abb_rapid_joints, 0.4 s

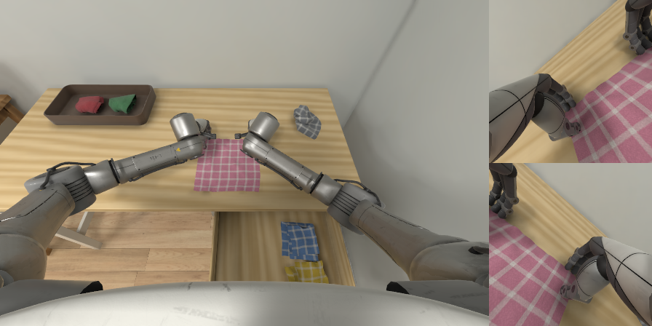R joints 35 13 -48 79 5 -67 52, 695 -37 838, 1 0 -100, 100 9 1, 32, tips 15 26 134, 25 74 135, 6 75 135, -11 75 132. L joints 40 36 -63 88 18 -58 65, 696 166 836, 2 1 -100, -100 8 -2, 32, tips 15 -26 134, 25 -74 136, 6 -74 136, -11 -75 131. Torso joints 831. Base. Head 0 56. Camera 127 1 1518, 56 0 -83, 0 -100 0
T_ROB_R: MoveAbsJ [35.3,12.8,-47.8,79.1,5.2,-67.4,52.4], vmax, fine, tool0;
T_ROB_R: g_MoveTo 32.2;
T_ROB_R: Set_thumb [14.6,26.2,134.2];
T_ROB_R: Set_index [25.0,74.4,135.2];
T_ROB_R: Set_middle [6.5,74.8,135.5];
T_ROB_R: Set_ring [-11.2,75.4,131.5];
T_ROB_L: MoveAbsJ [39.7,36.3,-62.9,88.4,17.7,-57.7,64.6], vmax, fine, tool0;
T_ROB_L: g_MoveTo 32.0;
T_ROB_L: Set_thumb [14.6,-26.2,133.9];
T_ROB_L: Set_index [24.7,-74.4,135.5];
T_ROB_L: Set_middle [6.4,-74.3,135.6];
T_ROB_L: Set_ring [-11.2,-75.5,131.2];
Set_torso [831.4];
Set_base [0.0,0.0,0.0];
Set_head [0.1,55.9];

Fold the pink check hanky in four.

T_ROB_R: MoveAbsJ [35.3,12.6,-47.9,78.2,5.1,-66.7,52.4], vmax, fine, tool0;
T_ROB_R: Set_thumb [14.5,26.1,134.0];
T_ROB_R: Set_index [24.7,75.1,135.9];
T_ROB_R: Set_middle [6.5,75.0,135.0];
T_ROB_R: Set_ring [-11.2,75.1,132.0];
T_ROB_L: MoveAbsJ [39.6,36.0,-63.0,87.6,17.7,-57.2,64.5], vmax, fine, tool0;
T_ROB_L: Set_thumb [14.6,-27.1,134.8];
T_ROB_L: Set_index [24.7,-74.8,135.5];
T_ROB_L: Set_middle [6.4,-74.6,135.8];
Set_base [0.0,-0.1,0.0];
